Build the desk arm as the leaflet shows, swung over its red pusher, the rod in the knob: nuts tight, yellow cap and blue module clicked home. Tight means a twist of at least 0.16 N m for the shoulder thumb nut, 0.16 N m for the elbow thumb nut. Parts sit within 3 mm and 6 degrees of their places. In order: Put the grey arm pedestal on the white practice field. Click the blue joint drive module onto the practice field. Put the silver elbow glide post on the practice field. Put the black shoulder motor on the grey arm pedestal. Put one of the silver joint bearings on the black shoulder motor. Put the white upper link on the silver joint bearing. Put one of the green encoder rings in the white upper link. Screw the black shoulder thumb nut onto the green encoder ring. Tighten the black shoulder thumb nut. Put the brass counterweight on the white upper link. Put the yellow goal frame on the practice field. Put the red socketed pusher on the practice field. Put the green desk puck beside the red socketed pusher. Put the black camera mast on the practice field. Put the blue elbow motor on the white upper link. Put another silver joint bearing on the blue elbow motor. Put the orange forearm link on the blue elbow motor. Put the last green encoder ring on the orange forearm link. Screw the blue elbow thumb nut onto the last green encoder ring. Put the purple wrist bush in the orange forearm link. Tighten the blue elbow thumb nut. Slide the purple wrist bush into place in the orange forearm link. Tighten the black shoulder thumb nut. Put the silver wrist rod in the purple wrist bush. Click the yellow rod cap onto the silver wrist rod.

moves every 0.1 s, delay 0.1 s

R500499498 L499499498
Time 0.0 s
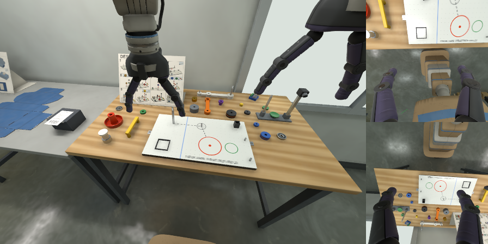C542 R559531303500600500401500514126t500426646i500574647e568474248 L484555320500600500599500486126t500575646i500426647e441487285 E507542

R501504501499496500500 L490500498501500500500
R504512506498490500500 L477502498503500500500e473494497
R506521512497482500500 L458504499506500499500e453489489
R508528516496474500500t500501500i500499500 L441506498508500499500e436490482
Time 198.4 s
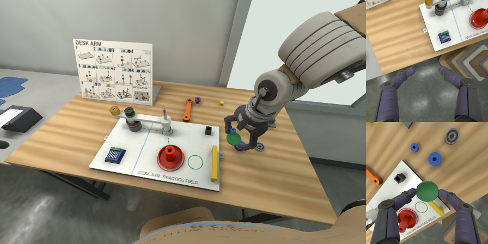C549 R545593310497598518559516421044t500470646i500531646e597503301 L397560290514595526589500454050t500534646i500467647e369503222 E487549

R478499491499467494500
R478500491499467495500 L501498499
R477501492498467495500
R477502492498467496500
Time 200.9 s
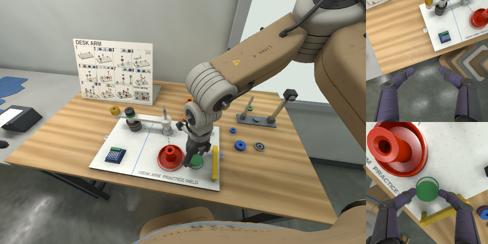C549 R514613302501600500571500570044t500470646i500531646e559513310 L397560290514595526589500453050t500534646i500467647e369503222 E487549

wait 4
R502501498504500504500
R503503498508500509500e510500501
R504505497511500512500
R504505497511500512500
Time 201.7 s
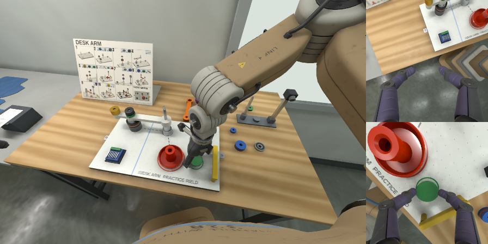C549 R515614302495600506571500570044t500470646i500531646e561513310 L397560290514595526589500453050t500534646i500467647e369503222 E487549

R503505497508500508500
R501504498504500504500
R500502499
hold
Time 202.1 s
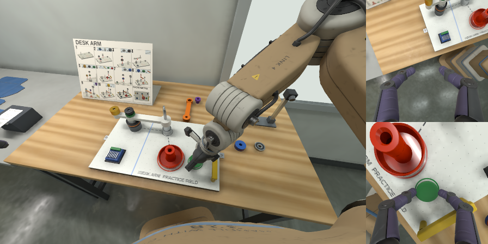C549 R515616301483597517571500570044t500470646i500531646e563515311 L397560290514595527589500453050t500534646i500467647e369503222 E487549

hold
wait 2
Rt500505499i500492499
Rt500499500i500499500
Rt500498500i500502500
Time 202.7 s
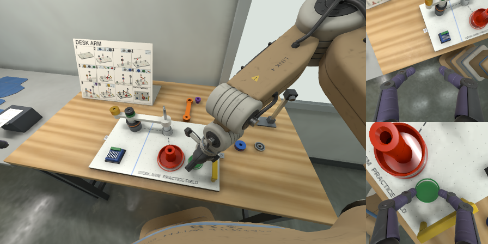C549 R515616301483597517571500570044t500470646i500531646e563515311 L397560290514595526589500453050t500534646i500467647e369503222 E487549

Rt500496500i500504500
Rt500492500i500508500
Rt500492500i500508500
Rt500495500i500504500
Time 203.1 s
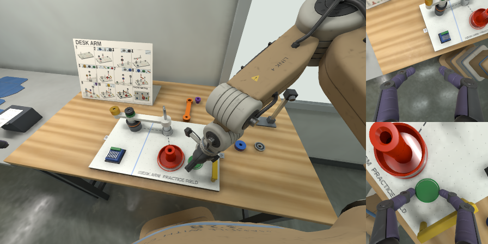C549 R515616301483597517571500570053t500465646i500535647e563515311 L397560290514595526589500453050t500534646i500467647e369503222 E487549

hold
R502492500
R502480500500501500500
R508469503500504500500
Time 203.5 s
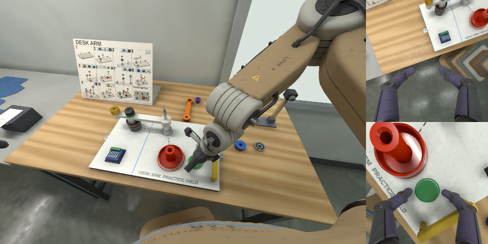C549 R515615301483597517571500570062t500460646i500539647e564515311 L397560290514595526589500453050t500534646i500467647e369503222 E487549

R518463509500507500500
R531467517500510500500t500505500i500495500
R545475525499514500500
R554486530499516499500t500505500i500495500e559496488
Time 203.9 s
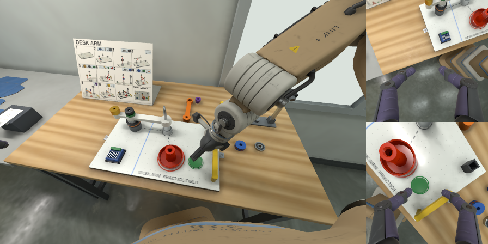C549 R522602306485597519577500563061t500461646i500539647e576505307 L397560290514595527589500453050t500534646i500467647e370503222 E487549

R559494532499517499500t500501500i500498500e557503485
R558501531499516499500t500505499i500493499
R556505530500515499500t500501500i500499500
R550507527500513499500t500505499i500494499
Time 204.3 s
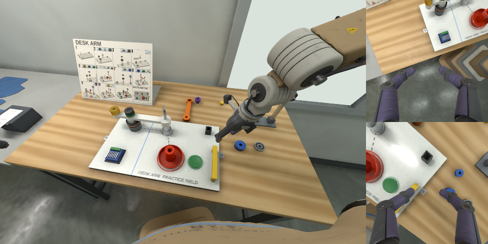C549 R545599318489597520590501544051t500466646i500534647e600506301 L397560290514595526589500453050t500534646i500467647e369503222 E487549

R539506521500509499500t500500501i500501500e528521491
R525505513500505499500
R511502505t500498500
hold
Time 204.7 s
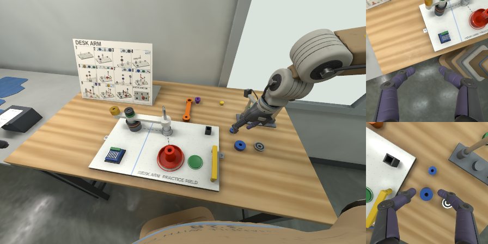C549 R562602327492598520595501531046t500468646i500531646e613514296 L397560290514595527589500453050t500534646i500467647e369503222 E487549

hold
hold
hold
hold
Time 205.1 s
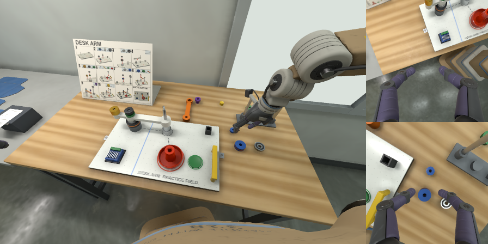C549 R562602328493598521595500530048t500467646i500532646e614514296 L397560290514595526589500453050t500534646i500467647e369503222 E487549

hold
R499498499
hold
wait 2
R501497499 L501497499
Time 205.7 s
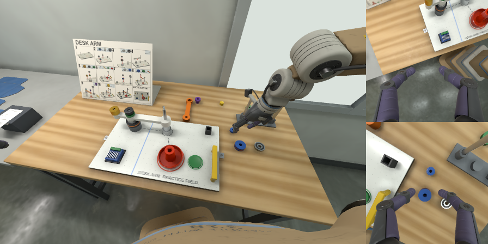C549 R562602328493598521595500530048t500467646i500532646e613514296 L397560290514595526589500453050t500534646i500467647e369503222 E487549

R501492499e502504503 L500491499e499495504
R500484499e503504504 L500483499e499488504
R500477500e503499503 L501477499e501480503
R501474499e502494502 L501474498e502477502
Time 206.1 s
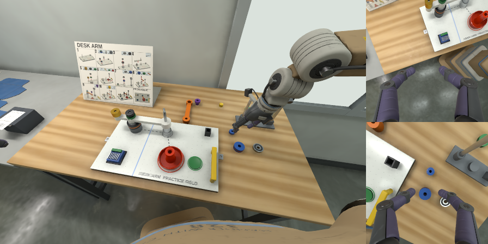C549 R562602328493598521595501531048t500467646i500532646e614519297 L397559290514595527589500453050t500534646i500467647e369505223 E487549

R501473499e501491502 L501473498e502476502
R500476499e500489502 L501475499e501476502
R500478499e499488503 L500477499e501477502
R500477499e499488502 L500477499e501477502
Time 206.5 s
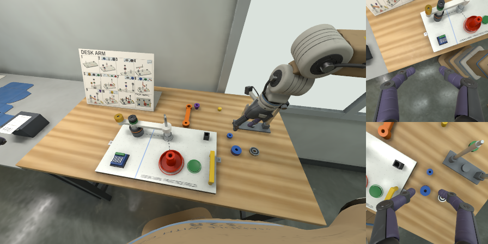C549 R562600329493598521595501531048t500467646i500532646e615524298 L397558291514595527589500453050t500534646i500467647e369504224 E487549

R500477499e499488502 L500478499e501478501
R501479499e499486502 L501480499e501479502
R501479499e499482501 L501479499e500479502
R500483499e499482501 L501482499e499481502
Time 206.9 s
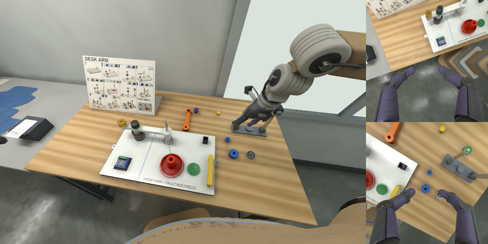C549 R562600329493598521595500530048t500467646i500532646e615528299 L397559291514595526589500453050t500534646i500467647e369504224 E487549

R500488499e498486501 L500487499e499485501
hold
hold
hold
